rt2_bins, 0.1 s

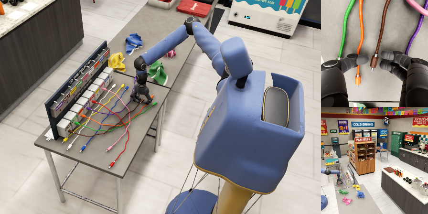R 653 -417 6, 0 -7 -100, 100 -8 1, 27, tips 0 -26 159, 15 24 160, -15 24 160. Base. Camera 150 1082 1547, 16 -69 -71, -95 -30 8

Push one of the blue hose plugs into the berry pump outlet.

0 128 128 128 128 128 128 211 128 128 128 128 128 128 128 128 128 128 128 128
